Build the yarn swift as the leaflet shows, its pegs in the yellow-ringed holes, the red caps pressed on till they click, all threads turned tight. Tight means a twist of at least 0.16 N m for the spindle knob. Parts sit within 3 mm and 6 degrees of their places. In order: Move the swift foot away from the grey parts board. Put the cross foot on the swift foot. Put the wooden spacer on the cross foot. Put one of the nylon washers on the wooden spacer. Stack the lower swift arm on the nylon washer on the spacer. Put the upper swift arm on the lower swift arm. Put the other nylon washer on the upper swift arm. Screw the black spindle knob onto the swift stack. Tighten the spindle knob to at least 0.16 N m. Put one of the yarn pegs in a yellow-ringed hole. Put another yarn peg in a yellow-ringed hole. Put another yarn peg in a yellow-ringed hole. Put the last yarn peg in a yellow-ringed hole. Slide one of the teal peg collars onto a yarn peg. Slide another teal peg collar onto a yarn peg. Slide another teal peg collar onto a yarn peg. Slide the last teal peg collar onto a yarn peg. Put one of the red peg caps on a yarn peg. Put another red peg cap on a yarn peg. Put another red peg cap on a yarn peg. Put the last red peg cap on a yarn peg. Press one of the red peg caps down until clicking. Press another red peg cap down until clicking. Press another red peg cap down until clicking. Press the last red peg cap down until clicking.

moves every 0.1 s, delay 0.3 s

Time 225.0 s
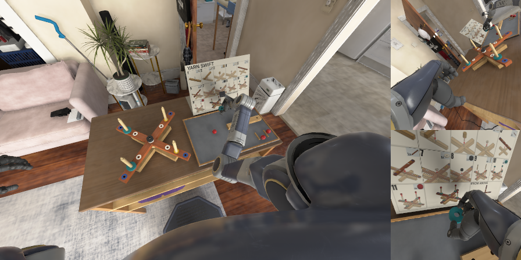C556 R539649390462592508521500598021t517522606i517571608m506544566r490541559l478541553e531627289 L361606278521591535452541422056t515489625i521418626m504418625r487417622l473416609e390595194 E481556

R446477489500477501500r499501498e484487515
R446477488500477500500
R446477488500477500500i501494498m500501499
R446477488499477501500t499502499i500496499
R446477489499478501500i500497499m500500501r500500501l501499501
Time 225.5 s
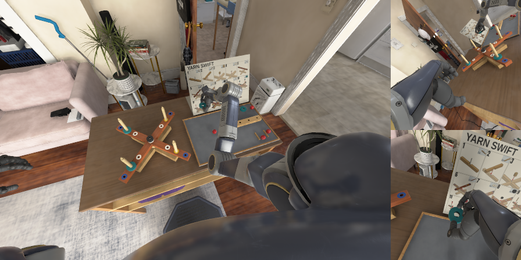C556 R508636383462592491478501598021t517522607i517571608m506545564r490542557l478542551e526623294 L361606278521591535452541422056t515489625i521418626m504418625r487417622l473416609e390595194 E481556

R448477489500479500500m500499502r500499502
R452479489500480500500m500499503l501499502
R460483491500483501500r500499502
R472488493500488501500i501496499
R485493496500493501500i501495498
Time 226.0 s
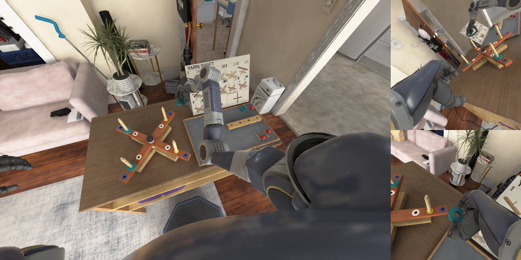C556 R478623377470592476440502580021t516522607i517571608m506545564r490542557l478541552e518614302 L361606278521591535452541422056t515489625i521418626m504418625r487417622l473416609e390595194 E481556

Ri500496499
R501500499
Rm500500501
hold
R499501497
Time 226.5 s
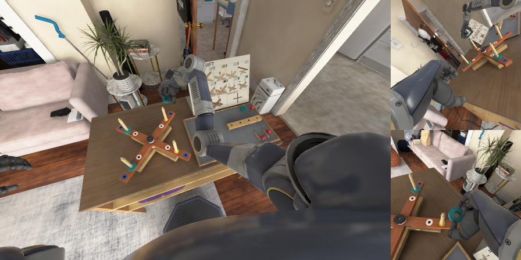C556 R464617374475592470425501566021t516522606i517571608m506544566r490541559l479541553e513607307 L361606277521591535452541422056t515489625i521418626m504418625r487417622l473416609e390595194 E481556

R495502492501500500500
R491504487
R488505484501500501500
R490507487
R495509492
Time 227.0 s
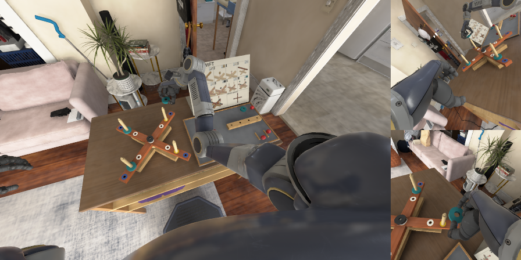C556 R463617372475592470425501566021t516522606i517571608m506544567r490541559l479541553e513608306 L361606277521591535452541422056t515489625i521418626m504418625r487417622l473416609e390595194 E481556

R499511497
R500511499
R501510499
R502510499
R502510500
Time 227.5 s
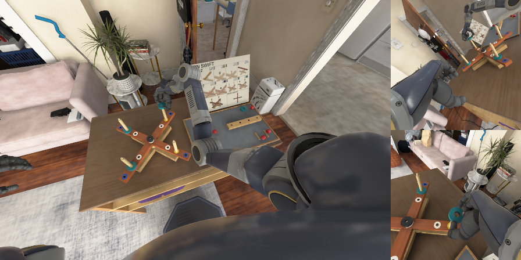C556 R459621367475592471425500566021t516522606i517571608m506544567r490541559l479541553e512612301 L361606278521591535452541422056t515489625i521418626m504418625r487417622l473416609e390595194 E481556

R501509500
R501507499
R501504499
hold
hold
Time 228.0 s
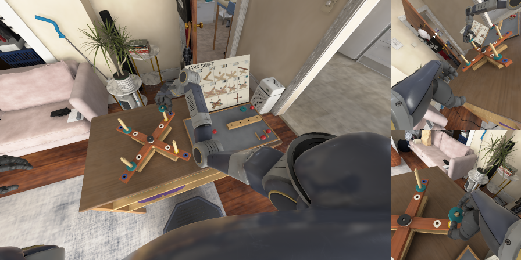C556 R458626367474592471425500566021t516522606i517571608m506544567r490541559l479541553e513614300 L361606278521591535452541422056t515489625i521418626m504418625r487417622l473416609e390595194 E481556

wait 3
R502500499
hold
hold
R501509499
R501519499
R502528499e500505493
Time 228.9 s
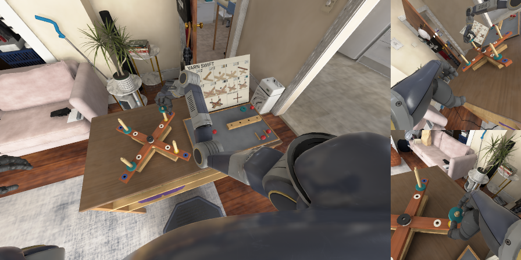C556 R459627367474592471425500566021t516522606i517571608m506544567r490541559l479541553e514614299 L361606278521591535452541422056t515489625i521418626m504418625r487417622l473416609e390595194 E481556

R502532500501500501500
R501533499
R501528499t500501500i500497499
R501521500i500499500
R501513500t500499500i500501500
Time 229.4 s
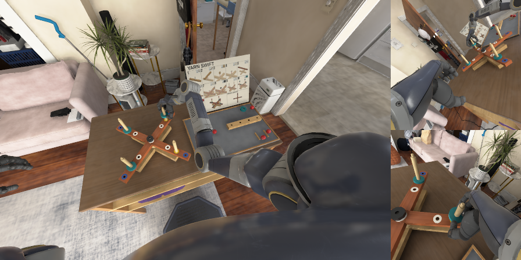C556 R459639367474592471425499566021t516522606i517571608m506544567r490541559l479541553e515617296 L361606278521591535452541422056t515489625i521418626m504418625r487417622l473416609e390595194 E481556

R502507499t500498500i500502500
Rt498496500i500503500
Rt499496500i500504500
Rt499494503i498507503m500499503r500500502l500499502
Ri499505502m500499505l500499504
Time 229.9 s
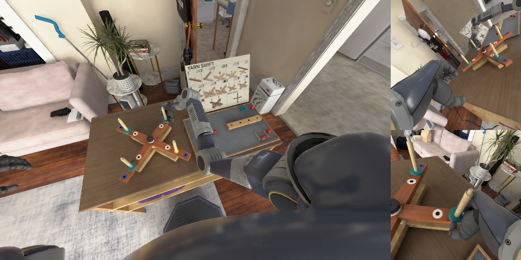C556 R459648367474592471425499566024t516520607i517573608m506544567r490541559l479541553e516619294 L361606278521591535452541422056t515489625i521418626m504418625r487417622l473416609e390595194 E481556

Rt500497502m500500505r500500502
Rm500500504r500500502l501499504
Rr500500502
R501499500t500501500i500499500r500499504
R501491500t500503500i500496500r500499502
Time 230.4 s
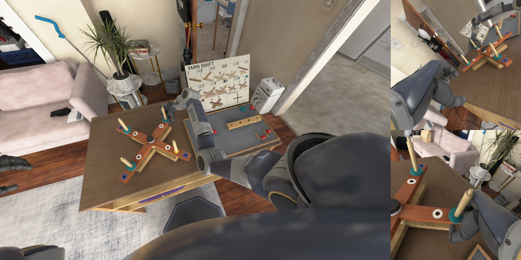C556 R459648367474592472425499566034t515513610i515580610m506543572r490541562l478540557e517619294 L361606278521591535452541422056t515489625i521418626m504418625r487417622l473416609e390595194 E481556

R506485501500502500500t501502498i500499498r500499502
R523489505500509500500t500502500i500498499
R541497510500516500500t500504499i500496498m500500497r500500498l500501498
R552502514500520500500t500499499i500501499m500500501r500500501l500501500
R556505515500522500500r500500501l500500501
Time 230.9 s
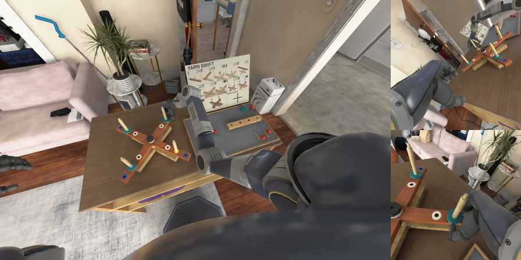C556 R461643367473592473427499568030t515515609i516578609m506543574r490540565l479539559e516619295 L361606278521591535452541422056t515489625i521418626m504418625r487417622l473416609e390595194 E481556

R557507515500523500500
R557508515500523500500
R557508515499522500500
R557508515499522500500e505502498
R557507516500523500500
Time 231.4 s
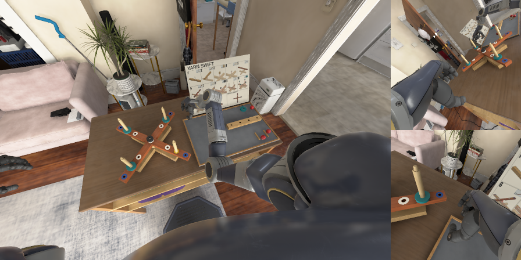C556 R489645376464592485460499592031t515515608i516579608m506543575r490540566l478539560e524625288 L361606278521591535452541422056t515489625i521418626m504418625r487417622l473416609e390595194 E481556

R556508515500523500500
R557508515500522500500
R556507515500522499500
R556507515500523499500
R556507515500523500500
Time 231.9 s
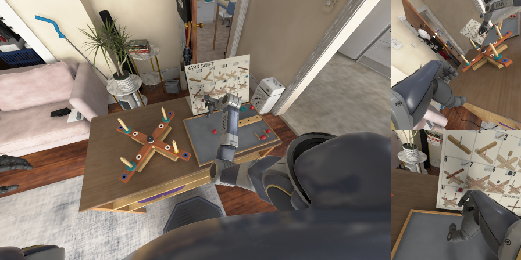C556 R520649385461592501502500600032t515515608i516579608m506543575r490540566l478539560e529628286 L361606278521591535452541422056t515489625i521418626m504418625r487417622l473416609e390595194 E481556

R556508515500523500500
R556508516500523500500
R556508515500522500500e499489521
R555507515500522500500
R550506514500521499500
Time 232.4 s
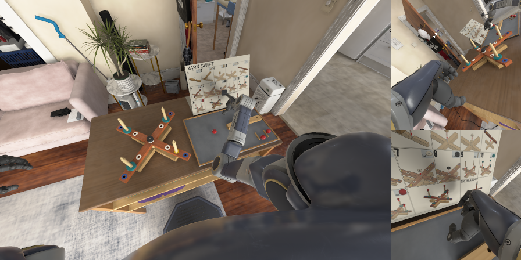C556 R551652394465592517544501590032t515515608i516579608m506543575r490540566l478539560e531626290 L361606278521591535452541422056t515489625i521418626m504418625r487417622l473416609e390595194 E481556

R545506513500519499500
R534505510501514500500
R522503506501509500500
R511502502500505499500
hold
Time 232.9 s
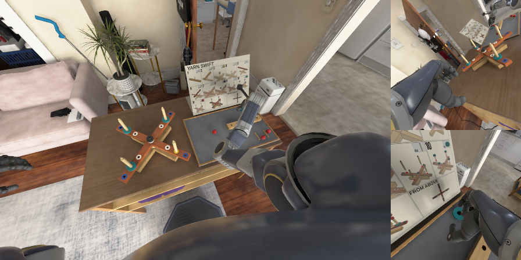C556 R578656402473592528574501567032t515515608i516579608m506543575r490540566l478539560e533621302 L361606278521591535452541422056t515489625i521418626m504418625r487417622l473416609e390595194 E481556

R500501500
hold
R500502500
R501508501
R501514502
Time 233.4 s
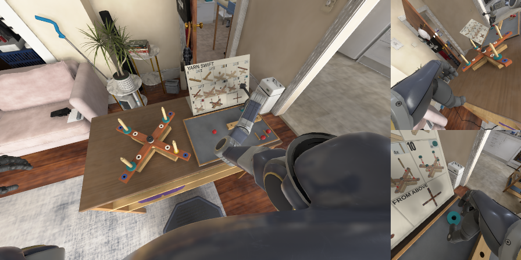C556 R582656404475592530578500562032t515515608i516579608m506543575r490540566l478539560e534619304 L361606278521591535452541422056t515489625i521418626m504418625r487417622l473416609e390595194 E481556

R501518501
R501519500t501503499i501496500
R502517499t501505499i501495500
R502512499
R501507500t500505500i500495500
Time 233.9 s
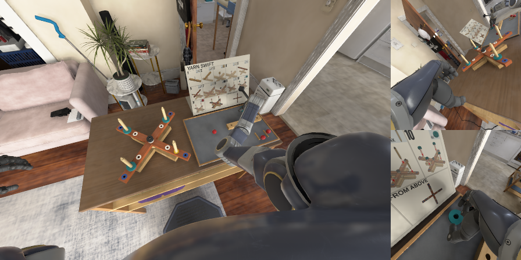C556 R582662404475592530578501562031t516515608i516579608m506543575r490540566l478539560e535619304 L361606278521591535452541422056t515489625i521418626m504418625r487417622l473416609e390595194 E481556

R500503500t500504500i500495500
Ri500495500
Rt500499499i500499499m500500499
Rt500501499i500497498m500500498r500501498l500500498
Rt500505499i501495498m500500497r500500497l501500497
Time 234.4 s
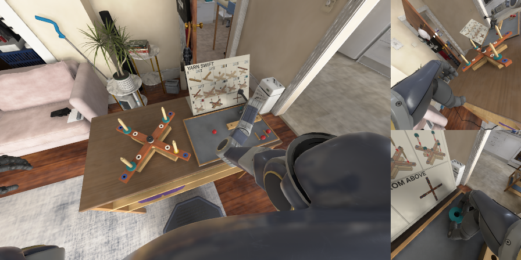C556 R582666404475592530578500562022t516521607i517572608m506543575r490540566l478539560e536620304 L361606278521591535452541422056t515489625i521418626m504418625r487417622l473416609e390595194 E481556

Rm500500497r500500497
Rt501506499i501493499m500500497r500500497l501501497
Rt501504499i501495499m500500497r500500497
Rt500503499i500497499m500500497r500500497l500500498
Rm500500497r500501498l500500498
R501502500l500501499
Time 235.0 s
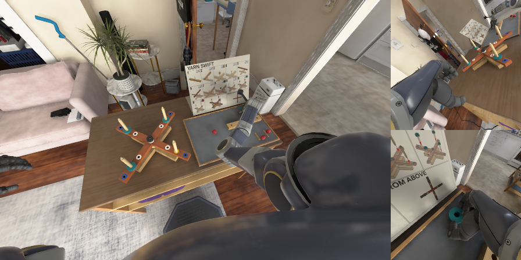C556 R582666404475592530578500562021t516521606i517571607m506543571r490540562l479539556e536620304 L361606278521591535452541422056t515489625i521418626m504418625r487417622l473416609e390595194 E481556

Rm500501499
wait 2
R501495500
R499488498i501495499r500501499
R492481492500498500500i501496499
R484477484500496500500
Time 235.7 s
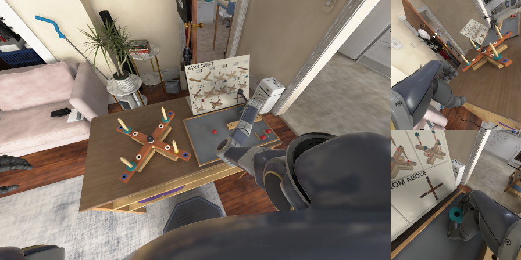C556 R582666404475592530578500562021t517522606i517571608m506544567r490541560l479541554e536620304 L361606278521591535452541422056t515489625i521418626m504418625r487417622l473416609e390595194 E481556

R474476475500494500500
R466477467500493501500t500503499i500495499
R461480463500491501500m500500498r500500499l500500499
R460482462500491501500t501504499i501494498r500501498l500501498
R460484462499491501500t500505499i501493498m500500497
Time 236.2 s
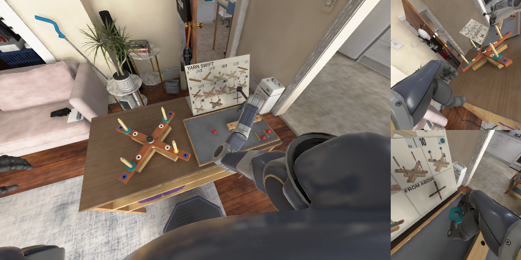C556 R575655398474592529575500566021t516522606i517571608m506544567r490542559l479541554e532623297 L361606277521591535452541422056t515489625i521418626m504418625r487417622l473416609e390595194 E481556

R459485462499491501500r499501498
R459485462500491501500l500500499
R460484461499491500500t500506498m500501499
R460484461499491500500
R460485462499491501500
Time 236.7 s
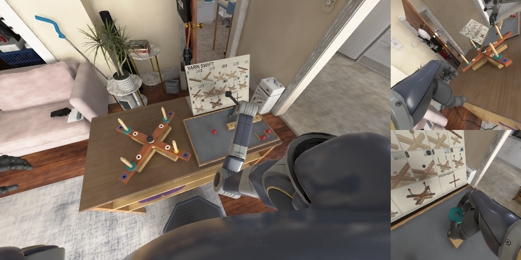C556 R552645378470592525564500577021t517522607i517571608m506544564r490543557l478542552e533632275 L361606278521591535452541422056t515489625i521418626m504418625r487417622l473416609e390595194 E481556

R460485462499490501500
R460485461499491501500
R460485461499491501500
R459484462500491501500
R459484462500491500500
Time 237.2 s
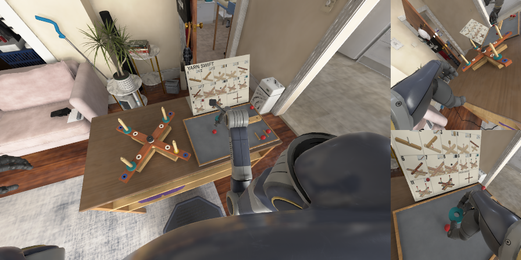C556 R529635357466592519550500587022t516522607i517571608m506545563r490543556l478542551e544634259 L361606278521591535452541422056t515489625i521418626m504418625r487417622l473416609e390595194 E481556

R460485462499491500500
R460485462499491501500
R460484462499491501500
R463485465499492500500
R468488469499493500500e470499508
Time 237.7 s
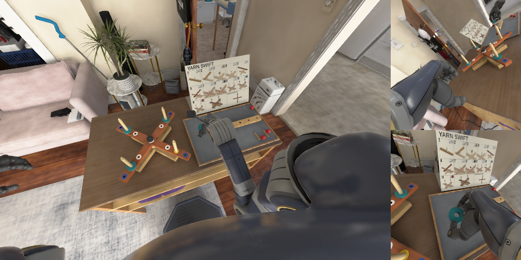C556 R507626336464592514535500594022t516522607i517571608m506545563r490543556l478542551e549634257 L361607278521591535452541422056t515489625i521418626m504418625r487417622l473416609e390595194 E481556

R476491476500495501500e473499505
R484494484500496501500t500505499e479499504
R493498492t500502499i501496498
Rm500499502r500500501l501500501
Ri500496499m500499503r500499502l501499502
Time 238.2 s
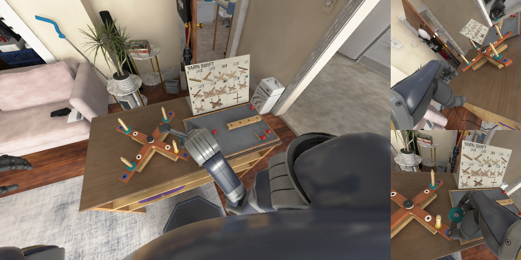C556 R488617318462592508522500598022t516522607i517571608m506545563r490543556l478542551e541634260 L361606278521591535452541422056t515489625i521418626m504418625r487417622l473416609e390595194 E481556

Ri500496499m500499503r500499502
R500501500r500499502
R495502501
R489504503
R484505504
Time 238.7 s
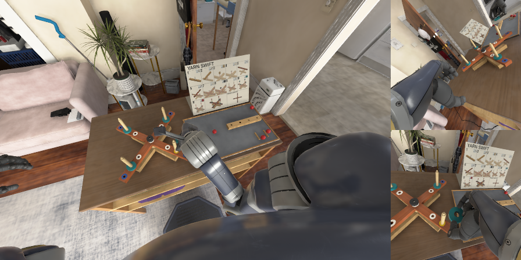C556 R485617316461592507520501598021t516522607i517571608m506544565r490542558l478541553e540634261 L361606278521591535452541422056t515489625i521418626m504418625r487417622l473416609e390595194 E481556

R483506505500500499500
R489509503
R496512501
R500512500
R502511499
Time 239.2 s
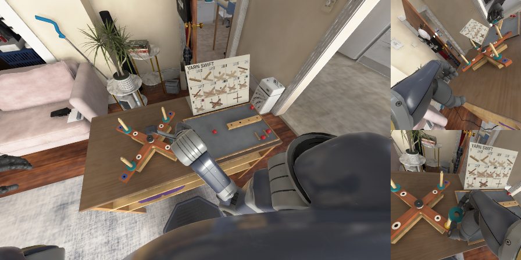C556 R479618318462592507520501598021t516522606i517571608m506544566r490541559l478541553e535633262 L361606278521591535452541422056t515489625i521418626m504418625r487417622l473416609e390595194 E481556

R501510499
R501510499
R501510499
R501510499
R501506500
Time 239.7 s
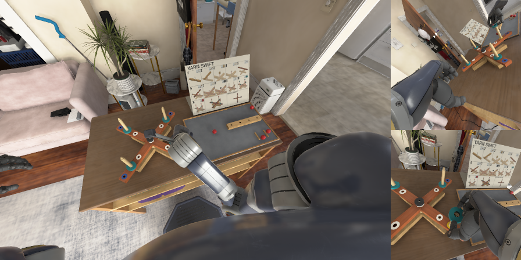C556 R477624319462592507520501598021t516522606i517571608m506544566r490541559l478541553e539634261 L361606278521591535452541422056t515489625i521418626m504418625r487417622l473416609e390595194 E481556

hold
hold
R502501499
R502503499
R501510499501500501500
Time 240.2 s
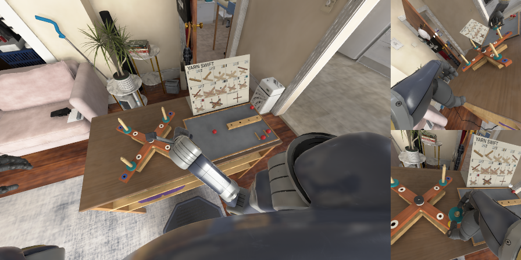C556 R477627319462592507520501598021t516522606i517571608m506544566r490541559l478541553e542634260 L361606278521591535452541422056t515489625i521418626m504418625r487417622l473416609e390595194 E481556

R501518499
R501527499501500500500
R501533499502500500500
R501532499502500501500
R502528499t500501499i501497499m500500501
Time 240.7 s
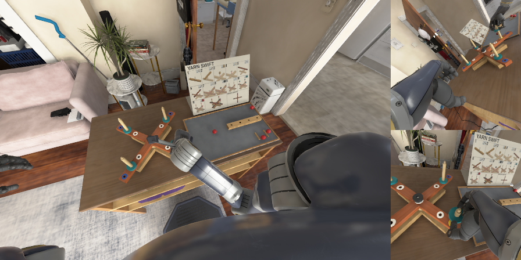C556 R477632319462592508520500598021t516522606i517571608m506544566r490541559l478541553e547634260 L361606278521591535452541422056t515489625i521418626m504418625r487417622l473416609e390595194 E481556

R501521499501500501500t500501500i500499500m500500501
R501514499t500499500i500501500m500500499
R501507499t500498500i500502500m500500499
Rt498496500i500503500
Rt499496501i500504500
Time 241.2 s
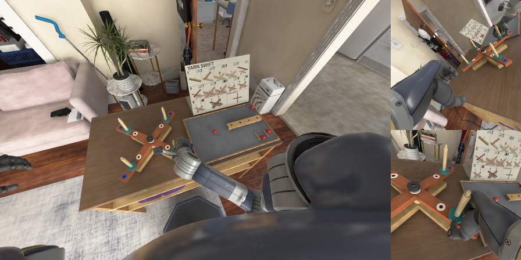C556 R477647319461592510520498598022t517522607i517572608m506544567r490541559l478541553e558634258 L361606278521591535452541422056t515489625i521418626m504418625r487417622l473416609e390595194 E481556

Rt499494503i498506502m500500504r500500502l500499502
Rm500500506r500500503l501498503
Ri499503502m500500506r500500504l501498503
Rm500500504l501499503
Rr500500502
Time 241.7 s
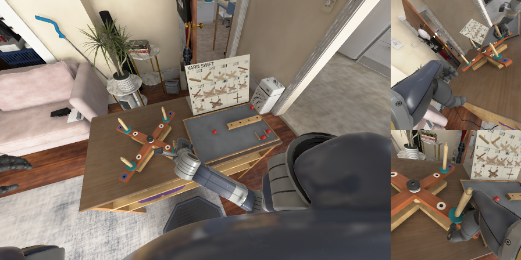C556 R477648319461592510520498598031t515515609i516579609m506544568r490541560l478540555e559633257 L361606278521591535452541422056t515489625i521418626m504418625r487417622l473416609e390595194 E481556

R501499499r500500502
R501493499m500500501l500500501
R501485500
R501475500r500499501l500501501
R501467499
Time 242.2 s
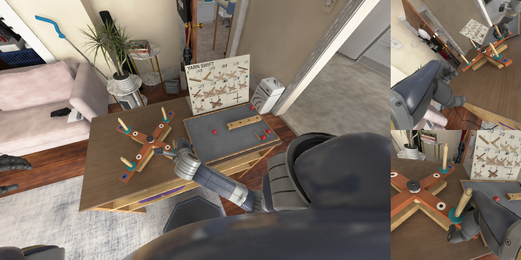C556 R477647319461592510520498598034t515513609i515580611m506544573r490541564l479538558e559633257 L361606278521591535452541422056t515489625i521418626m504418625r487417622l473416609e390595194 E481556

R501465499r500499501
R501466500
R502473500
R502483499
R501493499
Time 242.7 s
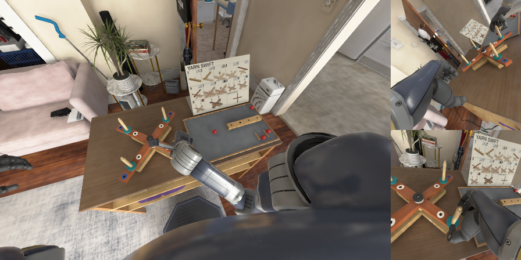C556 R477631319461591510520498598034t515513609i515580611m506544574r490540566l479539559e550634259 L361606278521591535452541422056t515489625i521418626m504418625r487417622l473416609e390595194 E481556

R501498500
hold
hold
hold
Rt501498503i500503504m500500504
Rt502492510i502511512m499502521
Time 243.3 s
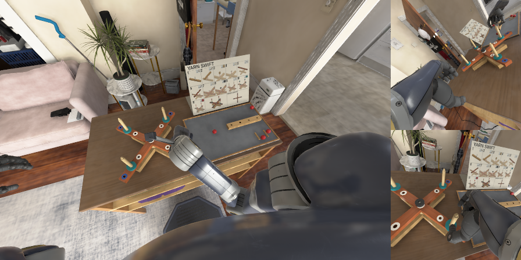C556 R477624319461592510520498598034t515513609i515580611m506544574r490540566l479539559e542634261 L361606278521591535452541422056t515489625i521418626m504418625r487417622l473416609e390595194 E481556

Rt499484514i504519513m498522542
Rt500479509i505518507m500555543
Rt501484503i506508502m501552526
Rt501493500i505502501m502537507
Rt499497500i503503500m501516500
hold
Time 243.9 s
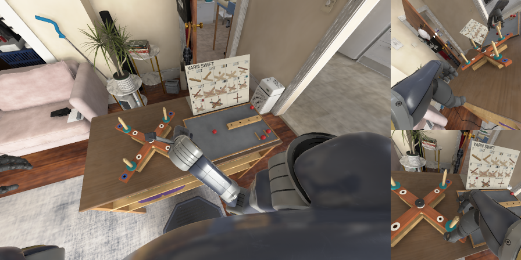C556 R477624319461592510520498598084t516493624i520603624m505581624r490540566l479539559e542634261 L361606278521591535452541422056t515489625i521418626m504418625r487417622l473416609e390595194 E481556

hold
R508504504500497498500t499509502i500495501m500496500
R517509511499494496500t500517502i500488501m500488500
R527514519499490495500
R535518526499487493500t500510500i500494499m500489500
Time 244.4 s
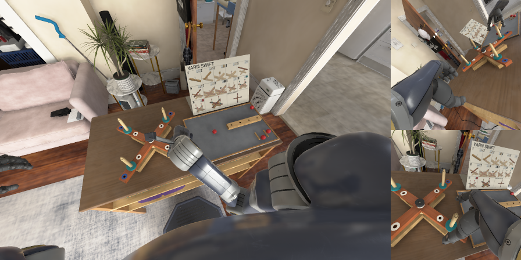C556 R477624319461592510519498598096t515489623i523604625m506606626r490540566l479539559e542634261 L361606278521591535452541422056t515489625i521418626m504418625r487417622l473416609e390595194 E481556

R540521530499485491500t500509499i500493499m500489499
R543522532500484491500t500510499i500491499m500489499
R544523532501484490500t500511500i500490500m500488500
R544523532501483490500t500509500i500488500m500488500
R544523532502483490500t500502500i500495500m500495500
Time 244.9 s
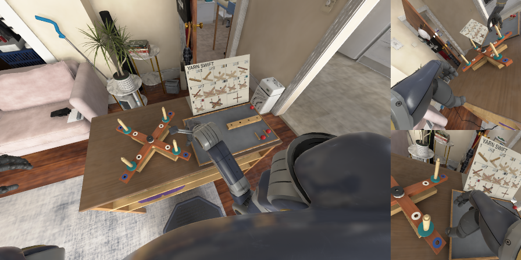C556 R495633332473596500496499600063t515510624i523588626m506587625r490540566l479539559e549634258 L361606278521591535452541422056t515489625i521418626m504418625r487417622l473416609e390595194 E481556

R544523531503483490500t500502500i500495500m500496500
R541521528503484491500t499500500i500499500m500499500
R536519525503486492500t500505499i500496499m500497499r500500498l500500499e478497521
R527515519503490494500t500501500i500499500m500499500r500501500l501500500
R518510512502493496500t501505500i500497500m500497500r500500499l500500499
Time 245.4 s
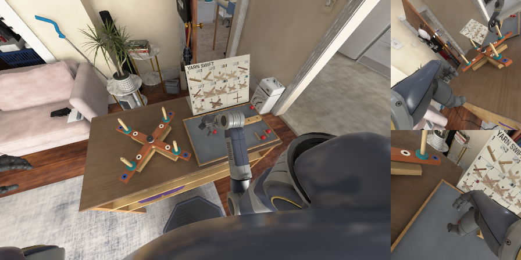C556 R519645349492600497465500594042t515519624i523576626m506575625r490540566l479539559e543634260 L361606278521591535452541422056t515489625i521418626m504418625r487417622l473416609e390595194 E481556

R511505505502497497500t500501500i501500500m500500501r500500501l500500501
R504502501501499499500t500499500
Ri500501500m500501500
hold
hold
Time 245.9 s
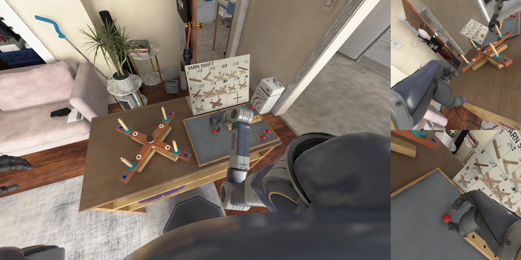C556 R530651357500600499453501588035t515523624i524573625m506573625r490540566l478539559e537633267 L361606278521591535452541422056t515489625i521418626m504418625r487417622l473416609e390595194 E481556

hold
R500501499
hold
hold
R501501499
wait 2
R501508499
R501515499
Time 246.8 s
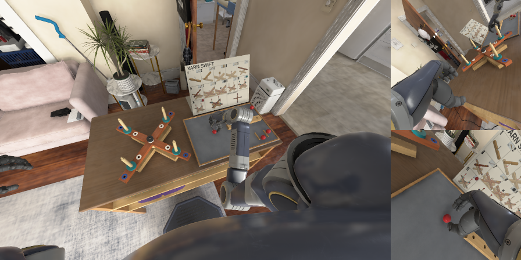C556 R530651357500600499453500588038t515521624i524574625m506573625r490540566l478539560e537634267 L361606278521591535452541422056t515489625i521418626m504418625r487417622l473416609e390595194 E481556

R501519499
R502519499t500504500i500496500m500496500
R502517499t500505500m500495500
R501512500i500496500m500495500
R501507499t500504500i500496500m500495500
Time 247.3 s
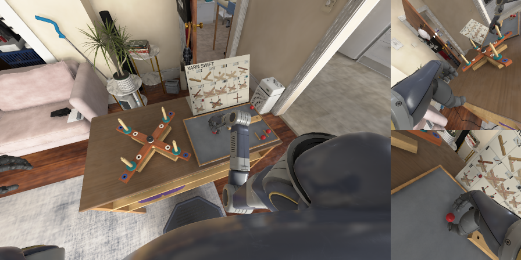C556 R530657357500600499453501588038t515521624i524573625m506573625r490540566l478539560e539634264 L361606278521591535452541422056t515489625i521418626m504418625r487417622l473416609e390595194 E481556

R501503499t500503500i500496500m500495500
Rt500503500i500496500m500495500
Rt500504500i500496500m500495500
Rt500499500i500496500m501500500
Ri500496500m500501500
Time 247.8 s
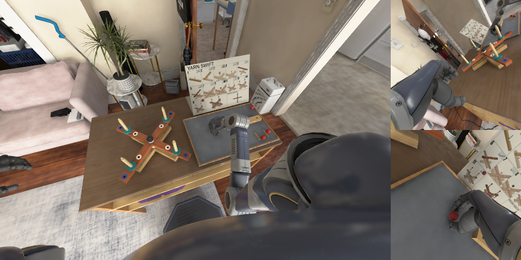C556 R530661357500600499453500588023t515527624i524566625m506565625r490540566l478539560e541634262 L361606278521591535452541422056t515489625i521418626m504418625r487417622l473416609e390595194 E481556

Rt500502500i500501500m500498500
Rt501510498i500499499m499495498r500500499l501500499
R501500500t501513497i499497499m500494498r500500497l501500497
R501495500t500509498m500495498
R500487499t500510498i499495499m500494498r500500497l501500497
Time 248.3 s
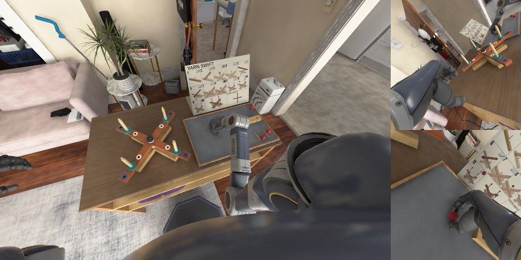C556 R530661357500600499453500588021t515527625i524563625m506563626r490540566l478539560e541634262 L361606278521591535452541422056t515489625i521418626m504418625r487417622l473416609e390595194 E481556

R497477499t500511497i499494498m500493497r500500497
R492468499r500500497l501500498
R481462498r500500497l500500498
R469460497i500496499l500500498
R459464497t501513497i500495499r500501497l500500498
